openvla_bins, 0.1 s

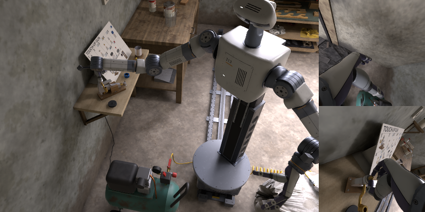R -379 -181 1609, 3 67 75, -20 -73 66, 5, tips 18 32 106, 18 60 108, 7 43 66, -9 41 59, -22 40 54. L 356 296 881, -86 26 43, -16 -95 25, 96, tips 15 12 123, 21 -106 124, 4 -106 125, -13 -107 122, -28 -104 102. Base. Camera 1215, -3 -67 -74

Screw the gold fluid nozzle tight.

128 127 128 127 116 115 35 127 127 128 128 128 128 128 128 131 128 128 130 128 129 129 128 128 128 128 128 128 255 128 128 128 128 128 128 128 128 128 128 128 128 128 128 128 128 128 128
